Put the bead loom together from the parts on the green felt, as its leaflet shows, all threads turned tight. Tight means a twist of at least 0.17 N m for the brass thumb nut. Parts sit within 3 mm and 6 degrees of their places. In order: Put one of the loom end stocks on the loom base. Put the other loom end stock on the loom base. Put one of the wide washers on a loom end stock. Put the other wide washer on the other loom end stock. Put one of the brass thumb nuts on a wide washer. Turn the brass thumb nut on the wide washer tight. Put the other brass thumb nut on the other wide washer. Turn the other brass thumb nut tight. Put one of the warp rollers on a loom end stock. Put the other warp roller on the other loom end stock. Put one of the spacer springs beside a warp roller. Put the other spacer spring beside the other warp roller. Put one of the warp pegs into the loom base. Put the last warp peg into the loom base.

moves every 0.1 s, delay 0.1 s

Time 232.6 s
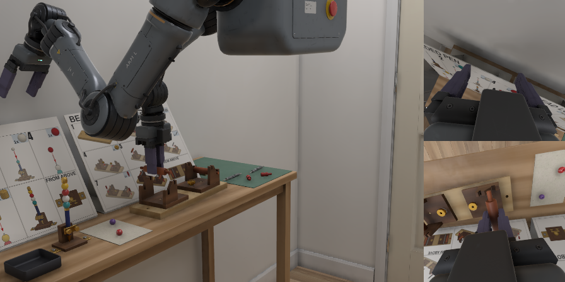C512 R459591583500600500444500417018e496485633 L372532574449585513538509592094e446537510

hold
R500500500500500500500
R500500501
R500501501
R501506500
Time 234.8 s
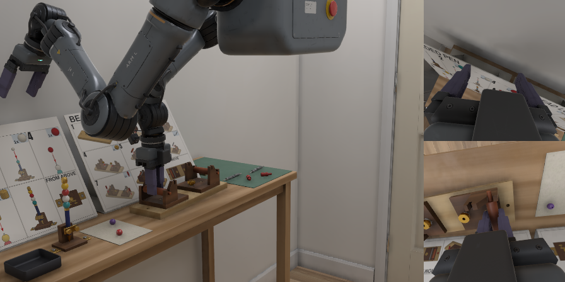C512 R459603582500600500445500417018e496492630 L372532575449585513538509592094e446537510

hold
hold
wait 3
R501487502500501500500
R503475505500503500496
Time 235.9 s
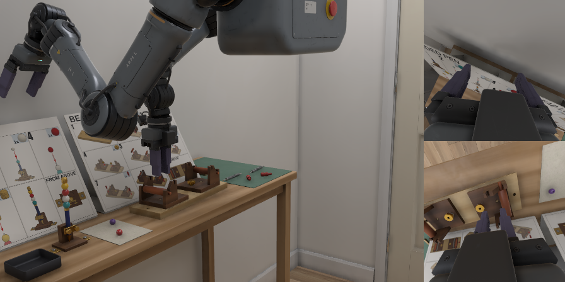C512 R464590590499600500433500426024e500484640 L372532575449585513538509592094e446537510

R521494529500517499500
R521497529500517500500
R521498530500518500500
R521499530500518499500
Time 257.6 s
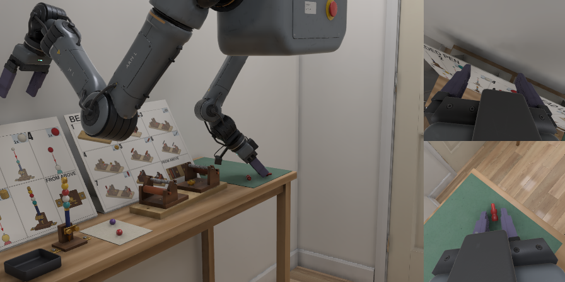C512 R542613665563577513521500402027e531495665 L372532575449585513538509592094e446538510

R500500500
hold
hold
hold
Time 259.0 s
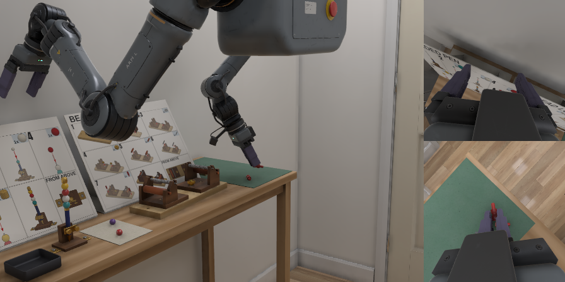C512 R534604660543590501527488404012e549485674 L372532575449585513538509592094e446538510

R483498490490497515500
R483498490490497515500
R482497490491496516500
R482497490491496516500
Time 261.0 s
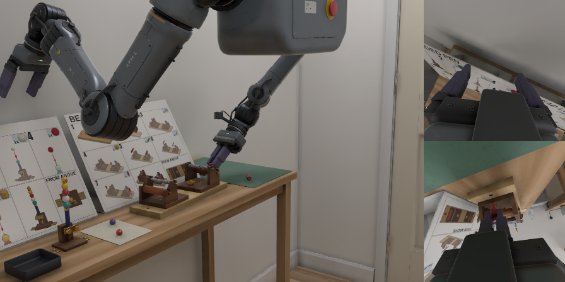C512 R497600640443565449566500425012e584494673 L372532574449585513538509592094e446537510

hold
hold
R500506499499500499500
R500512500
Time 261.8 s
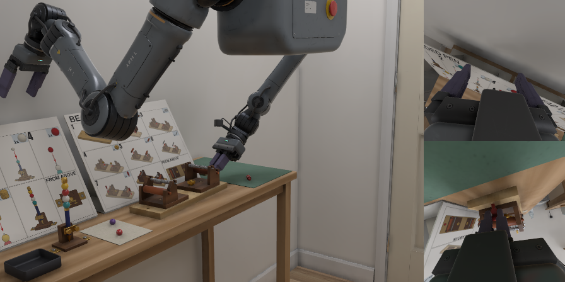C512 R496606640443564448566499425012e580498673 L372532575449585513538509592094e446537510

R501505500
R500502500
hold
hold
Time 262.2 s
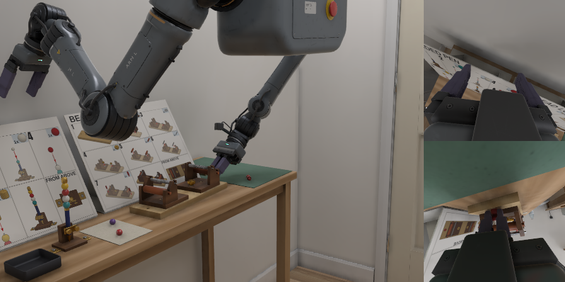C512 R497608640443564448567499425012e579498673 L372532575449585513538509592094e446538510

R500501500501500500510
R500501500501500500509
hold
R500501500500500499500
hold
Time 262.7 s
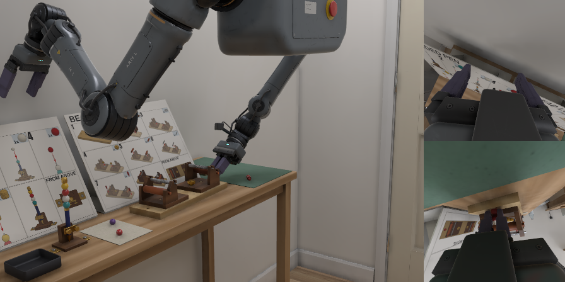C512 R497608640443564448567499425012e579498673 L372532575449585513538509592094e446538510

hold
R500500500501500499500
R499499500505498496500
R499499499509495492500
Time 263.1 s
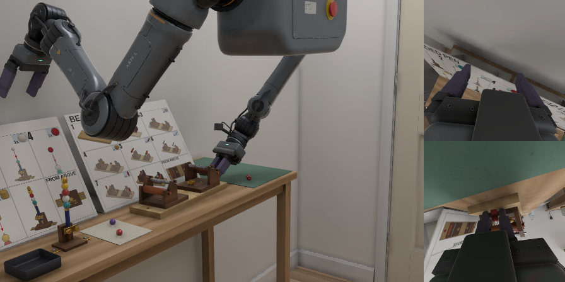C512 R497608640444565449567499425021e579498673 L372532575449585513538509592094e446538510

R498499499511494489500
R499500499511494488500
R500500499512493489500
R500500500513493489500
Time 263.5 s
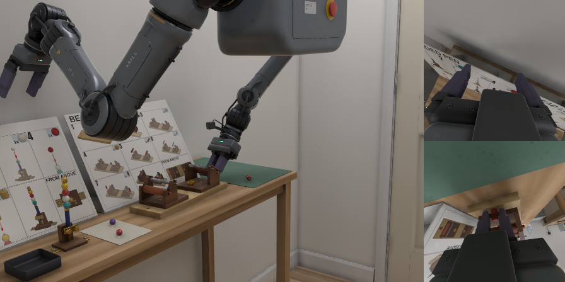C512 R496608640458579456572499431021e573494675 L372532575449585513538509592094e446538510

R500500500513493489500
R499501499513493489500
R499502500513494490500
R500502500514495490500
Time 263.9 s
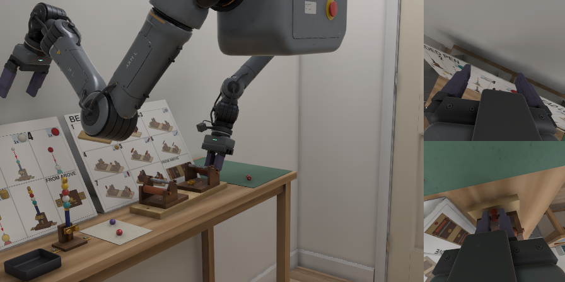C512 R496608640477592469579500439021e563490676 L372532575449585513538509592094e446538510

R501502500514495490500
R500502499514496490500
R500503500514498491500
R500503500512499492500
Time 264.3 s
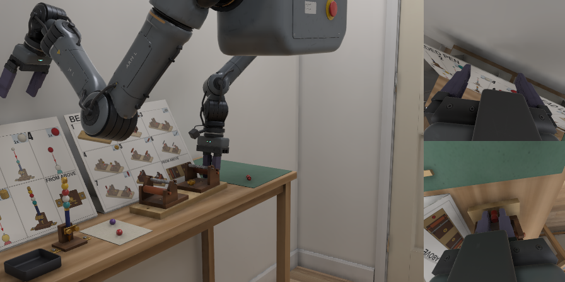C512 R496609640493599488583500445021e550489674 L372532575449585513538509592094e446538510

R500502500507500495500
R499500500
hold
R500500500500500500479
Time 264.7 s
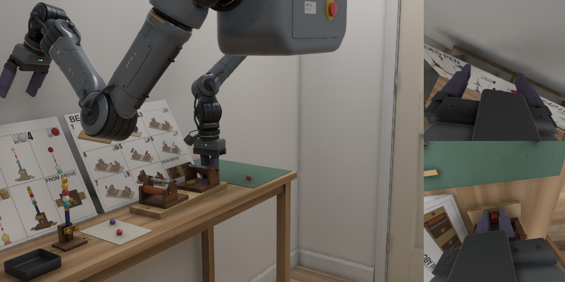C512 R496610640500600500584500445021e542490671 L372532574449585513538509592094e446538510

hold
hold
hold
hold
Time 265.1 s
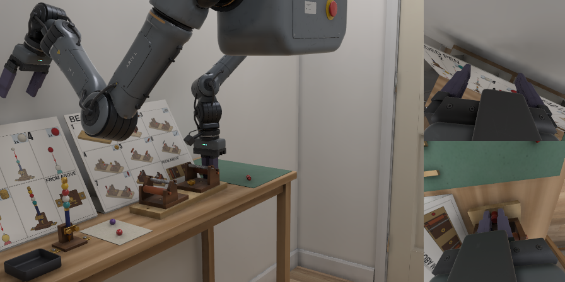C512 R496610640500600500584500445013e541490671 L372532575449585513538509592094e446538510

hold
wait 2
R500486500
R500470499
R497459496e502474506
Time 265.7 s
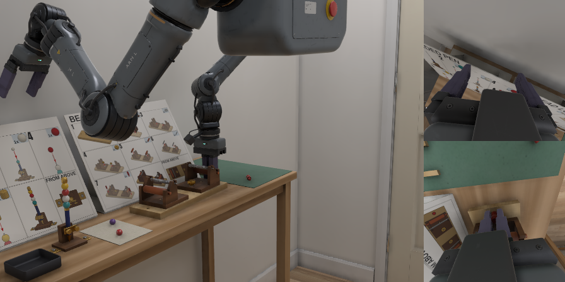C512 R496608639500600500584500445013e542489672 L372532574449585513538509592094e446538510

R493456490
R486458480
R481465470
R476475462
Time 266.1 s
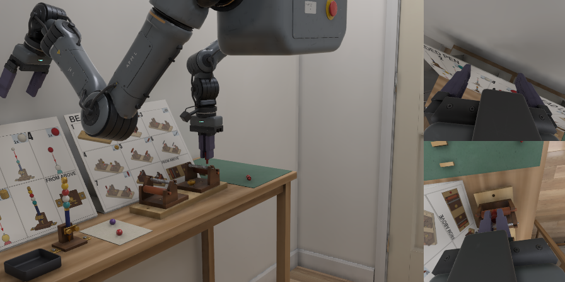C512 R492587633500600500584500445013e538477672 L372532575449585513538509592094e446538510

R472484457
R471492455
R470496454
R470499454e458504468
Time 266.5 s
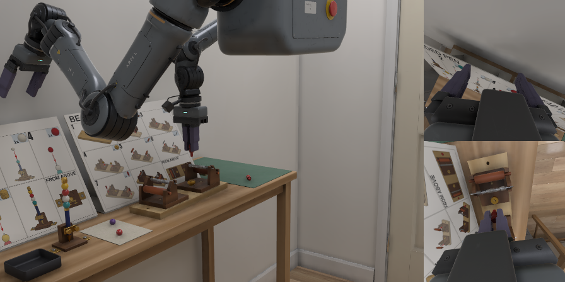C512 R481581617500600500584500445013e524477665 L372532575449585513538509592094e446537510

R470501454
R471503455
R471507456
R472515457
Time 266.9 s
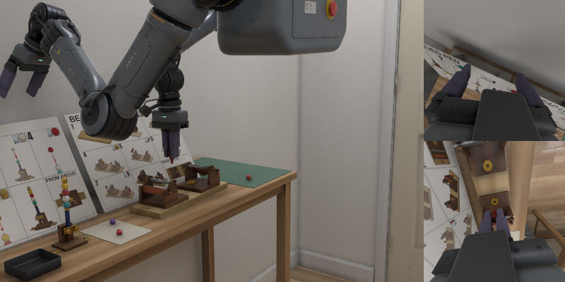C512 R466582594500600500584499445013e503481645 L372532575449585513538509592094e446537510

R474522460
R479531468
R485536476
R491533487
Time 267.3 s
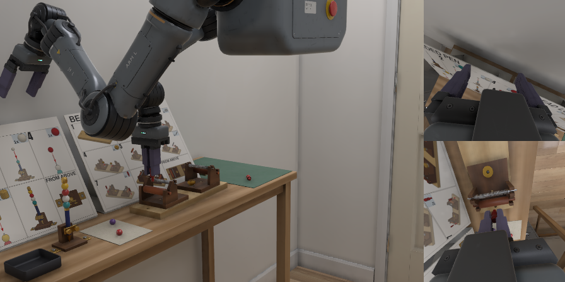C512 R457591579501600500584499445013e496488631 L372532574449585513538509592094e446537510

R496527495
R499515500
R500505500
hold
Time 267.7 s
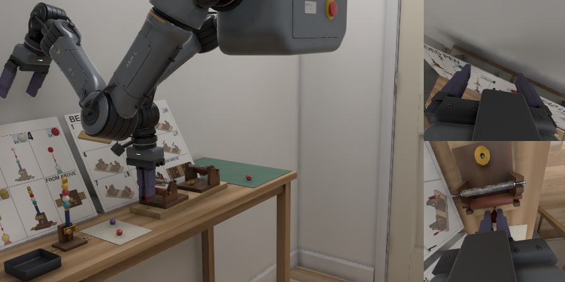C512 R454602576500600500584500445013e494495624 L372532574449585513538509592094e446537510

hold
R500506500
R500512500
R501513499
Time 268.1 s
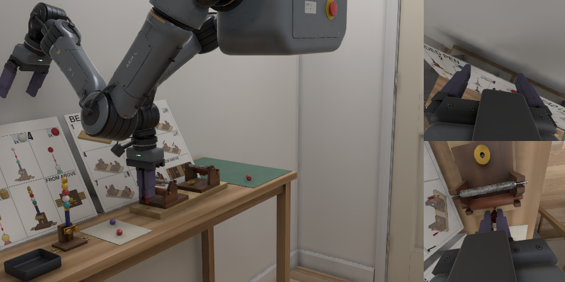C512 R454604576500600500584500445013e495497623 L372532575449585513538509592094e446537510

R500510500
R500509500
R500509500
R500505500
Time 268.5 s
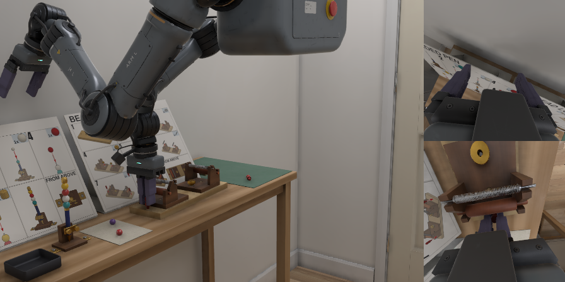C512 R454608576500600500584500445013e495499622 L372532575449585513538509592094e446537510

R500502500
hold
hold
R500500500500500500510
R500500500500500500508
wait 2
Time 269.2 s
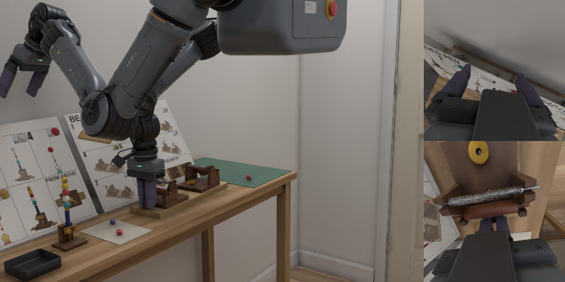C512 R454610575500600500584500445013e495500621 L372532575449585513538509592094e446537510

hold
hold
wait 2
R501485501
R502470502499502500500
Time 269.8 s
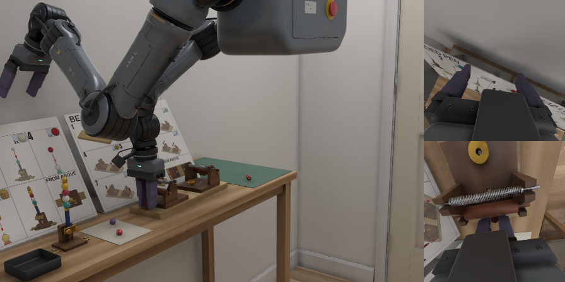C512 R454609575500600500584500445021e495500621 L372532574449585513538509592094e446537510

R504460508498506500500
R509456513498509500507
R514459517497513499500
R518465521496517498500
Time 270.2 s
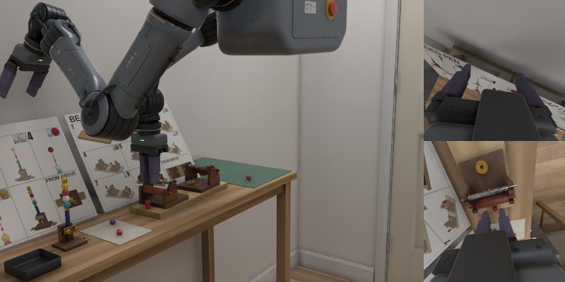C512 R457591579499600497578499437021e497491632 L372532575449585513538509592094e446537510

R519471523496519498500
R519476523496519498500
R519481522496518497500
R519485522496518497500
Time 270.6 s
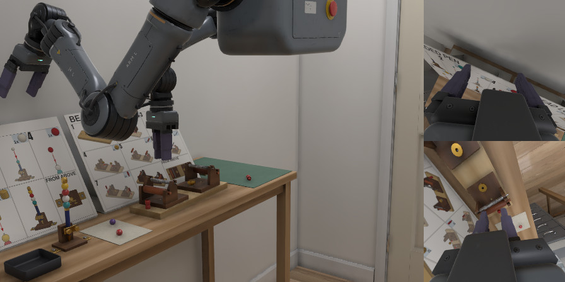C512 R467578590500599490554491416028e509485651 L372532575449585513538509592094e446537510

R519489523497518497500
R519492523497518497500
R519494522496518496500
R519496522496518496500
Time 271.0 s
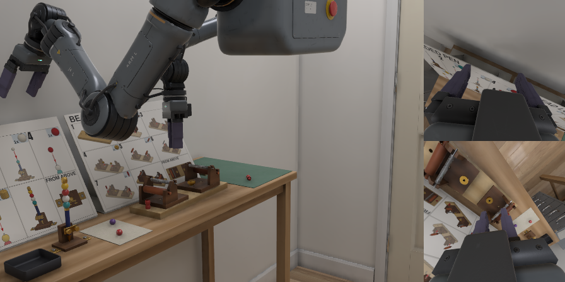C512 R474574599501599485532486406028e518484660 L372532575449585513538509592094e446537510

R519497522496518496500
R519499523496518496500e532499518
R519500523496518496500e532498516
R519500522497517495500
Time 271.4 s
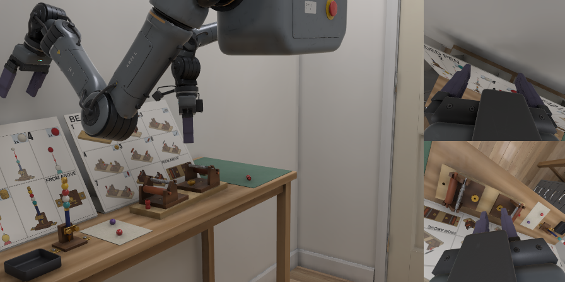C512 R483573610502598478500478402028e536484670 L372532575449585513538509592094e446537510

R519500522497517495500
R519500522496518495500
R519500523496518495500
R518500523497517494500
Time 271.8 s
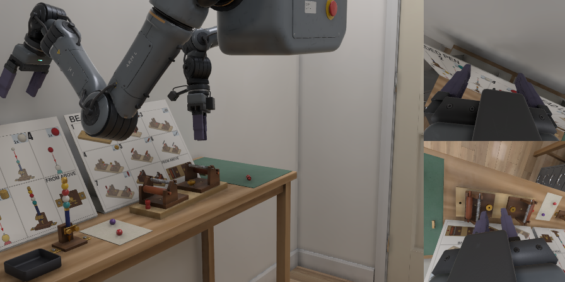C512 R491573619502596473475474407028e547484674 L372532575449585513538509592094e446537510

R518500522497517494500
R519500522497517494500
R520500523497517493500
R518500523497517493500
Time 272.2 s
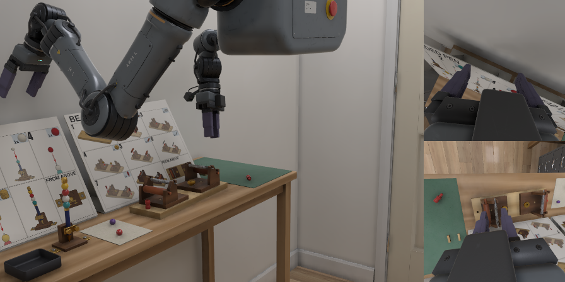C512 R499573629503595467450473418028e560484677 L372532575449585513538509592094e446537510

R518501522496517493500
R519503522496517493500
R519505523497517493500
R519506523497517492500
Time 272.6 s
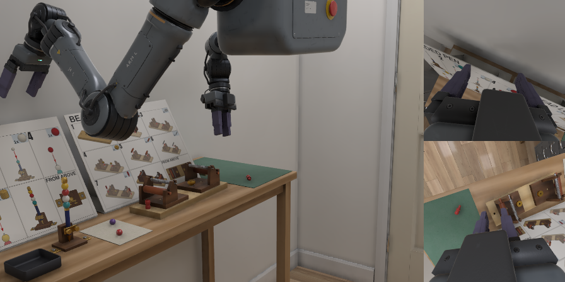C512 R508574639504592461427476436028e571483677 L372532575449585513538509592094e446537510

R519509522497517492500
R519512522497516492500e513499499
R519516523497516492500e509501499
R518519523497516491500e504504499
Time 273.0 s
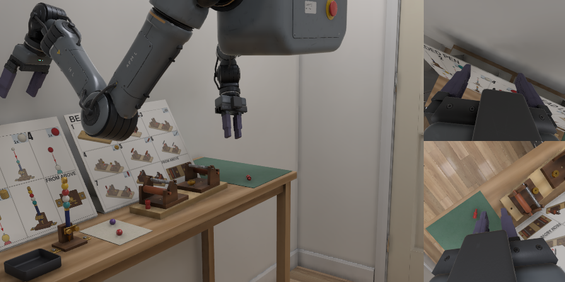C512 R516578649504590456411483458028e578483677 L372532574449585513538509592094e446537510

R518523522497516491500
R518526521498515491500
R517533517498514492500
R514538511498511493500
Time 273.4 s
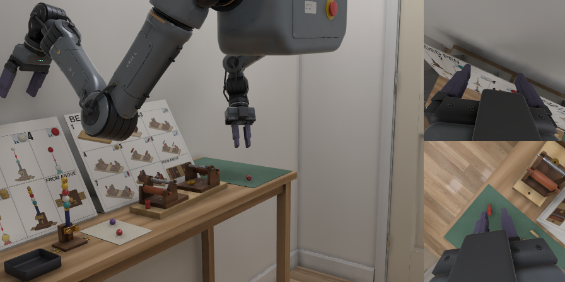C512 R525591659505586450401496484028e579488676 L372532575449585513538509592094e446537510

R509535503499507496500
R504527498500503498500
R502515498
R500504499
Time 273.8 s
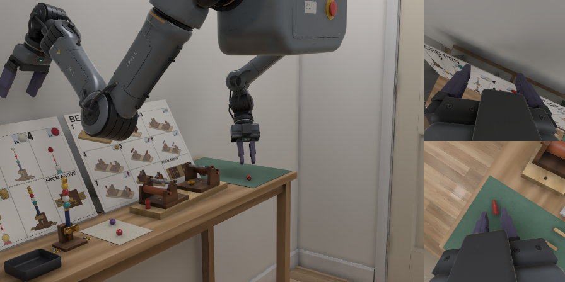C512 R528603660506585448400500490028e576493675 L372532574449585513538509592094e446537510

hold
hold
R499507498
R500514496
